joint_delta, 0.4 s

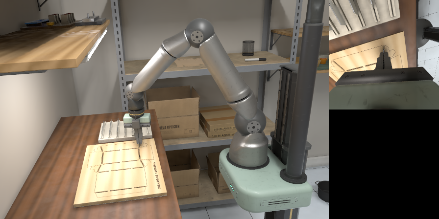R joints 8 24 -17 113 9 44 70, 462 -174 936, -1 0 -100, -98 18 1, 1. Torso joints 510. Base. Camera 456 963 1515, -9 -93 -36, -99 12 -5

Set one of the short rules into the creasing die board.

R501507502503503491498499
